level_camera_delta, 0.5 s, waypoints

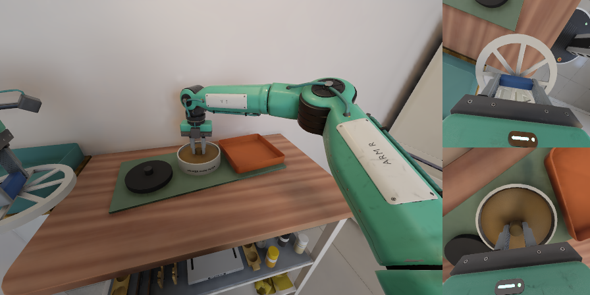R -89 351 548, 0 100 0, 100 0 -1, 28. L -405 229 230, 1 100 0, 49 0 -87, 66. Base. Camera 417, 0 52 85, 100 0 0

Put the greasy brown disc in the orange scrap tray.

R540439510500500500472 L500500499500500500490 B500500500
